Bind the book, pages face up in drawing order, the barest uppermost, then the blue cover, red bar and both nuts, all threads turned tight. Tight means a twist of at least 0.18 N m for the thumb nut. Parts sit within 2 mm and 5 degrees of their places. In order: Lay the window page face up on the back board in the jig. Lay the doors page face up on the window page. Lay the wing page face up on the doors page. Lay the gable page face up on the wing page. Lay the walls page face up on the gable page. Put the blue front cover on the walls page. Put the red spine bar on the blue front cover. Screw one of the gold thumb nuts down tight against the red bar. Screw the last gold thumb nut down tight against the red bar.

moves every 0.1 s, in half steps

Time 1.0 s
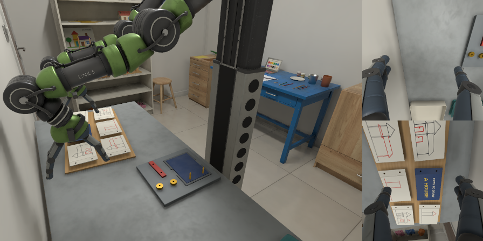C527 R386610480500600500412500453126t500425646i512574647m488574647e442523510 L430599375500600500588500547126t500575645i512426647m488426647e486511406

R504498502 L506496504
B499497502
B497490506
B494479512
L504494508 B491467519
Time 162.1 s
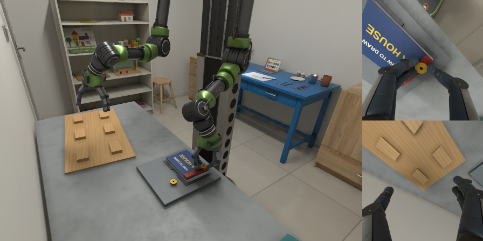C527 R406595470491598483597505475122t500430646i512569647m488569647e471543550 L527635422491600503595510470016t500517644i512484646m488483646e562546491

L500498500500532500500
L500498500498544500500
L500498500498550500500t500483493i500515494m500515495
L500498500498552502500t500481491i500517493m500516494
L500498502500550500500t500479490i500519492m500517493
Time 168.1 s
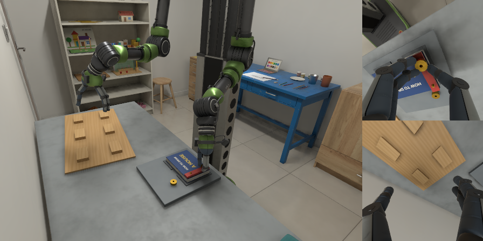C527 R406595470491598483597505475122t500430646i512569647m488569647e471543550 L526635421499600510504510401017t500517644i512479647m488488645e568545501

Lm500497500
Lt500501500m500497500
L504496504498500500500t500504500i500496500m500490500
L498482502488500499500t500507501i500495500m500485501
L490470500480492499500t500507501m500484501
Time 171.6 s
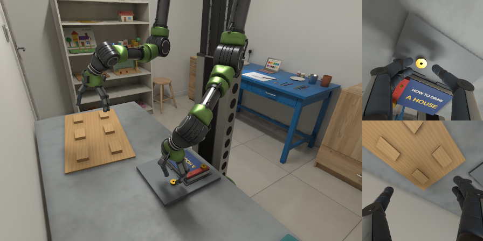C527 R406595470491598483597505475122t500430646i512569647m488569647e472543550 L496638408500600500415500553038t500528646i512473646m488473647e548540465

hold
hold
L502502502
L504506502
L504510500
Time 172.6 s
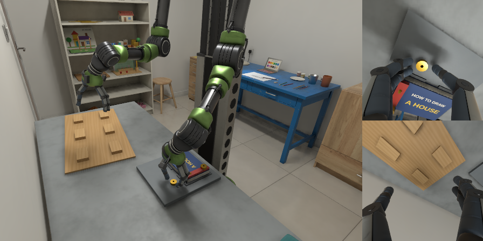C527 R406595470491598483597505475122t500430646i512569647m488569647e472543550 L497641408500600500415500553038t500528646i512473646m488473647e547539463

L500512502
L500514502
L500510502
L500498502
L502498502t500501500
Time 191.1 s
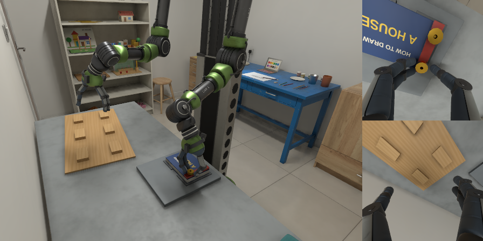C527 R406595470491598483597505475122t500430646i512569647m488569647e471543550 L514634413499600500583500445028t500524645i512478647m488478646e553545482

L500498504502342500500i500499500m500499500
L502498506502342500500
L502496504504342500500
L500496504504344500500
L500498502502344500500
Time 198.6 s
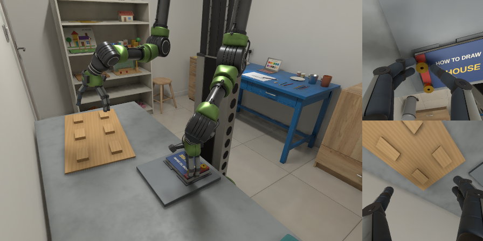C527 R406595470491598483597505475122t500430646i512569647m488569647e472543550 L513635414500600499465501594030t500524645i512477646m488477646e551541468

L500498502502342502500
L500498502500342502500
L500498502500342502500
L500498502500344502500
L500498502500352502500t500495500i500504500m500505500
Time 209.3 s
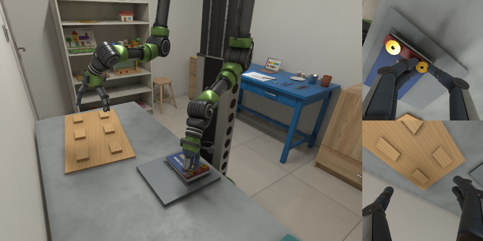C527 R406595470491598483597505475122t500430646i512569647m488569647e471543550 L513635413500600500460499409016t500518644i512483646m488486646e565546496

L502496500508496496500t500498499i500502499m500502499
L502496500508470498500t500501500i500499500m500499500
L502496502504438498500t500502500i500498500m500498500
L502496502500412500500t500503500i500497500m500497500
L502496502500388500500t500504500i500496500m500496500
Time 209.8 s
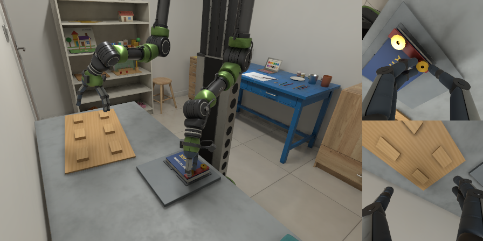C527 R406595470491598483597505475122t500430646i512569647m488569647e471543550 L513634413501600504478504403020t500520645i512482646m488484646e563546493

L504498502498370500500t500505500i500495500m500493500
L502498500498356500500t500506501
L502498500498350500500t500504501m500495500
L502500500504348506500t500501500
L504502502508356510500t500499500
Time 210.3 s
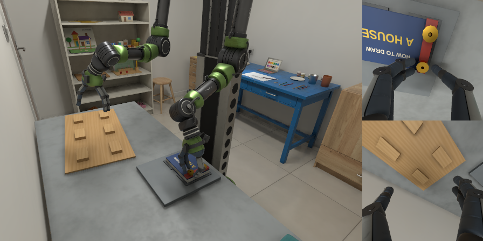C527 R406595470491598483597505475122t500430646i512569647m488569647e471543550 L513634413497600502564504423033t500527645i512477646m488477646e555545485

L504502502508394510500
L504500502506440506500
hold
hold
hold
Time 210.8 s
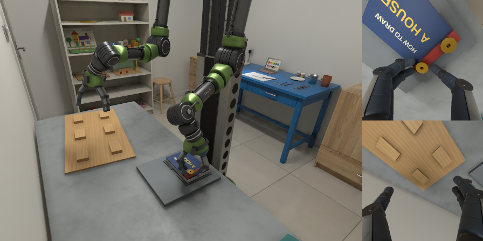C527 R406595470491598483597505475122t500430646i512569647m488569647e472543550 L514635413490599503595510471032t500525645i512477646m488476646e552544479

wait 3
L502500500
hold
hold
L500500502
hold
hold
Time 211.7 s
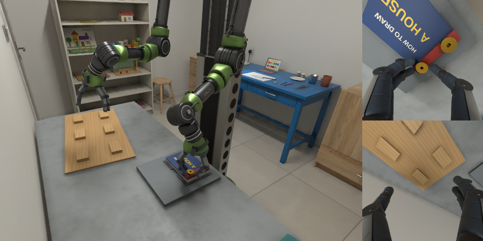C527 R406595470491598483597505475122t500430646i512569647m488569647e472543550 L514635413490599503595510471032t500525645i512477646m488476646e552544479

hold
L502498502t500498500i500501500m500501500
L504498502t500494498i500505499m500505499
Lt500496500i500504500m500505500
Lt500496500i500504500
Lt500498501i500503500m500504500
Lt500497501i500504501m500504501
Lt500496500i500504500m500504500
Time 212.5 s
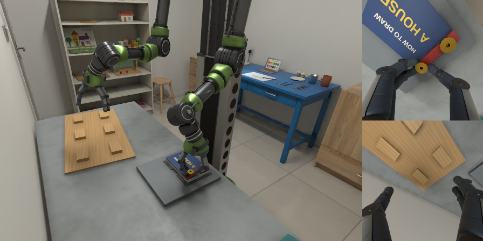C527 R406595470491598483597505475122t500430646i512569647m488569647e472543550 L514635413490599503595510471020t500519645i512482647m488482647e552544479

Lt500496500i500504500m500499500
Lt500499500i500501500m500502500
Lt500491496i500508497m500509497
Lt500483492i500514494m500516494
L502500502500502500500
L502498502500516500500i500513495
L500498502500532500500
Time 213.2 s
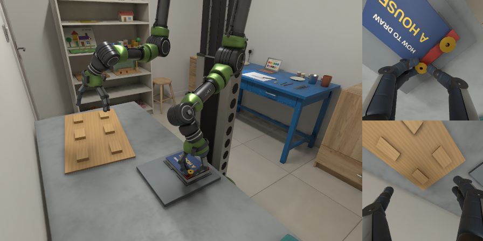C527 R406595470491598483597505475122t500430646i512569647m488569647e472543550 L514635413490599503595510469014t500516644i512485646m488484646e552544479

L500498502500546500500t500484493i500513495m500515494
L500498500500550500500t500483493i500514495m500516494
L500498500498552500500t500481491i500516494m500518493
L500498500498550500500
L500498500498536500500t500480491i500517493
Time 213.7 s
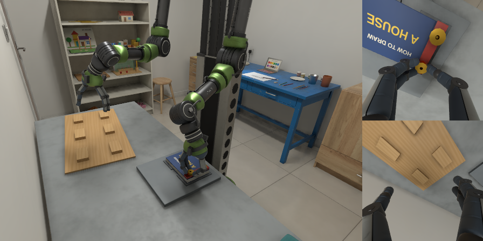C527 R406595470491598483597505475122t500430646i512569647m488569647e472543550 L514635413492599506577510437014t500516644i512485646m488484646e554545483

hold
Lt500479490i500517493m500519492
L502498502500502500500
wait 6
L502496502
hold
hold
hold
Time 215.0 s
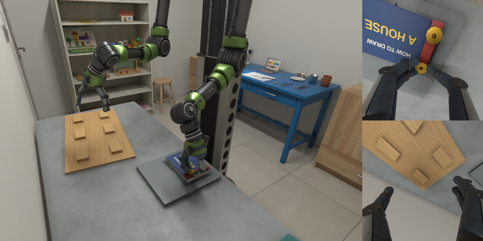C527 R406595470491598483597505475122t500430646i512569647m488569647e472543550 L514635413493600507574510433014t500515644i512485646m488484646e555545484

L502498502500516500500
L502498502500534500500
L500498502500546500500
L500498502500552500500
L500498502500552500500
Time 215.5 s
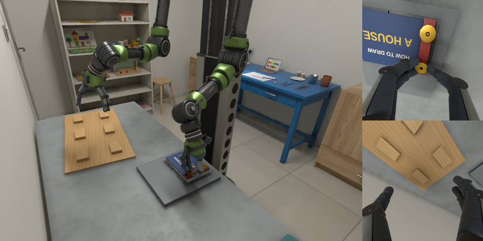C527 R406595470491598483597505475122t500430646i512569647m488569647e472543550 L514635413494599508559510420014t500515644i512485646m488484646e557545485

L500498502498550500500
L502498502498536500500
L502498502498522500500
hold
hold
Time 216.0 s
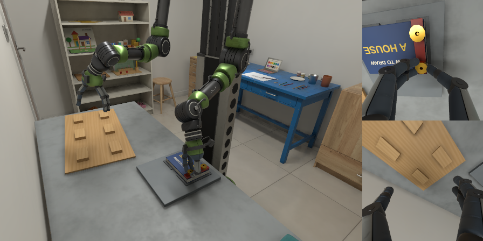C527 R406595470491598483597505475122t500430646i512569647m488569647e472543550 L514635413496600509538510408014t500515644i512485646m488484646e558546487

hold
L502498502500512500500
L502496502500526500500
L500496502500536500500
L500498502500542500500
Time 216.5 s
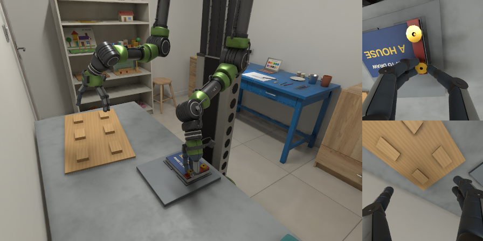C527 R406595470491598483597505475122t500430646i512569647m488569647e472543550 L514635413497600509528510405014t500515644i512485646m488484646e559546488

L500498502500542500500
L500498502500540500500
L502498502500530500500
L502498502
hold
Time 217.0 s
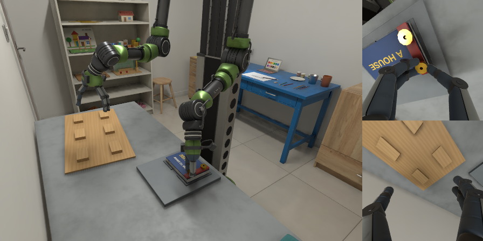C527 R406595470491598483597505475122t500430646i512569647m488569647e472543550 L513635413500599510505510401014t500516644i512485646m488484646e560546490

hold
hold
L502496504492500500500t500484494i500513495m500515495
L502494504488492501500t500495498i500505498m500505498
L502494506488454499500t500501500i500499500m500499500
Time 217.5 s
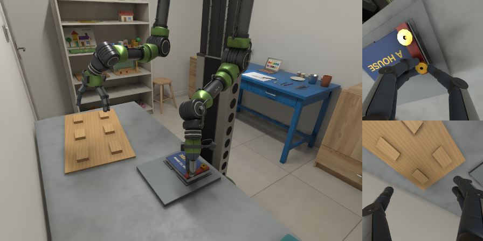C527 R406595470491598483597505475122t500430646i512569647m488569647e472543550 L513635413500600506506506400015t500517645i512485646m488484646e561546491

L502494504492410498500t500502500i500498500m500498500
L502494502494376498500t500502500i500496500m500497500
L504496502498360498500t500502499i500495500m500496500
L504498500502356504500t500505500i500493501m500494500
L504502500508362510500m500494500
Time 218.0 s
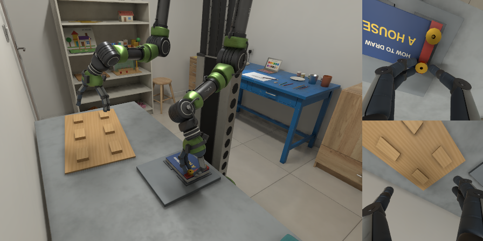C527 R406595470491598483597505475122t500430646i512569647m488569647e471543550 L514635413495600503580506440027t500522645i512479646m488478647e555545484

L504502500506398510500m500496500
Li500498500m500499500
L502500504502478502500
L500498502
hold
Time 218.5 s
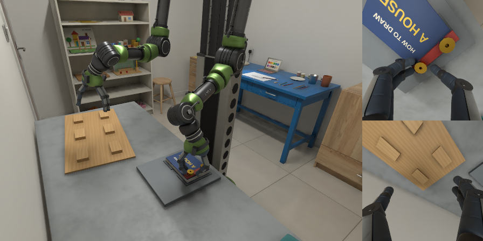C527 R406595470491598483597505475122t500430646i512569647m488569647e472543550 L514635413491600503595510471031t500525645i512476647m488476647e552544480

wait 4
L500500502
hold
hold
hold
Lt500499500i500502500m500502500
L500498502t500495499i500505499m500504499
Lt500496501i500505500m500505500
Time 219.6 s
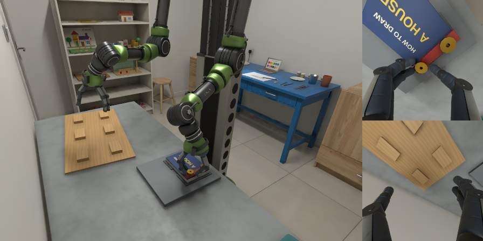C527 R406595470491598483597505475122t500430646i512569647m488569647e472543550 L514635413491600503595510471029t500523645i512478647m488477647e552544479

Li500505500m500505500
Lt500497501i500504501
Lt500495500i500505500m500505500
Lt500494500i500505500m500505500
Lt500498499i500502499m500501499
Lt500490496i500509497m500508497
Lt500481491i500515494m500514494
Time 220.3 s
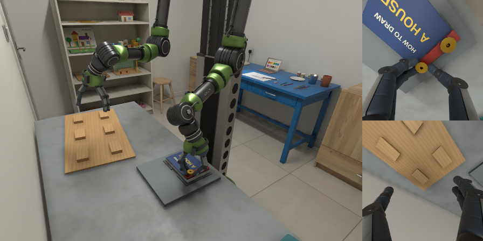C527 R406595470491598483597505475122t500430646i512569647m488569647e472543550 L514635413491600503595510471018t500518646i512483647m488482647e552544479

Lt500476488i500520491m500519492
Li500519492
L500498500500508500500i500519492
L500498500500524500500m500519492
L500498500500540500500
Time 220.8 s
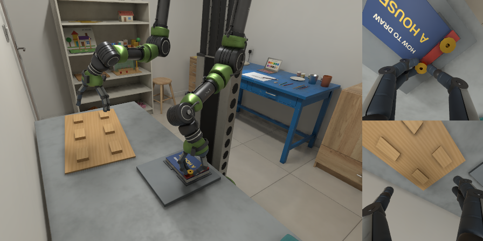C527 R406595470491598483597505475122t500430646i512569647m488569647e472543550 L514635413491600503594510467015t500516644i512484646m488483646e552544479

L500498500500550500500
L500498500500552500500
L500498500498552500500
L500498500498544500500
hold
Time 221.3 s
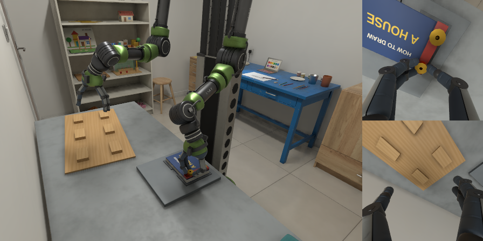C527 R406595470491598483597505475122t500430646i512569647m488569647e472543550 L514635413492600506578510438014t500516644i512485646m488484646e554545483

L500496502500514500500
hold
hold
L502498504
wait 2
L500498502500516500500
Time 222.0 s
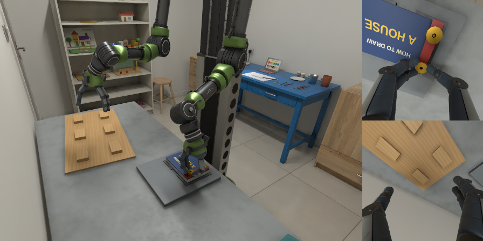C527 R406595470491598483597505475122t500430646i512569647m488569647e472543550 L514635413493600507574510433014t500515644i512485646m488485646e555545483

L500498502500532500500t500480490i500519491m500517493
L500498502500546500500
L500498502500552500500
L500498502500554502500
L500498502500552502500
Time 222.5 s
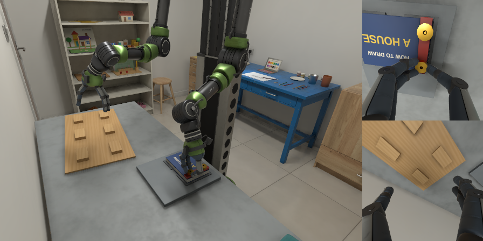C527 R406595470491598483597505475122t500430646i512569647m488569647e472543550 L513635413495599509553510416013t500515644i512484646m488486645e557545485

L502498502498538500500t500480491i500521491m500514494
L502498504498522500500
hold
hold
hold
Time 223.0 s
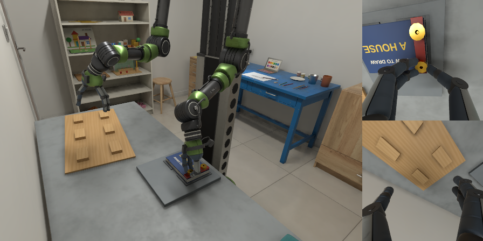C527 R406595470491598483597505475122t500430646i512569647m488569647e472543550 L513635413496600509539510408013t500515644i512483646m488487645e558546487

L502498502500514500500
L502498502500528500500
L502498502500538500500
L502500502500542500500
L502500502500544500500
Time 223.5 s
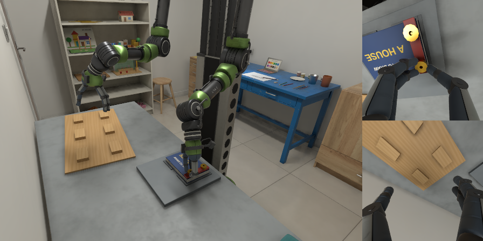C527 R406595470491598483597505475122t500430646i512569647m488569647e472543550 L513635412498600510521510403013t500515644i512483647m488487645e559546488

L502500502500542500500i500523490
L504498502500532500500
hold
hold
hold
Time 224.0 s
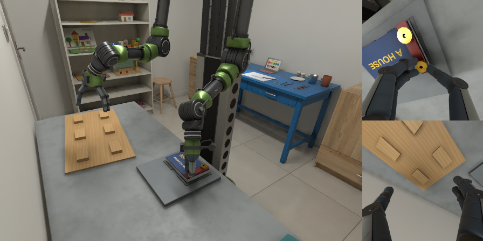C527 R406595470491598483597505475122t500430646i512569647m488569647e472543550 L513635412499600510505510401013t500515644i512483647m488487645e560546489

hold
L502498502500500500500
hold
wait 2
L502498502500500500500
hold
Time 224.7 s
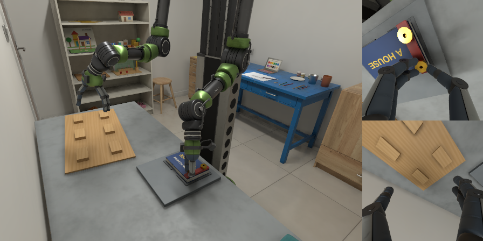C527 R406595470491598483597505475122t500430646i512569647m488569647e472543550 L513635413499599510507510401013t500515644i512483647m488487645e560546489

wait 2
Lt500482493i500522490m500512495
L502498502500504500500t500491497i500511496m500506498
L504500502500506500500t500500499i500500501m500499500
Lt500501500i500498500m500498500
Lt500502500i500498500m500497500
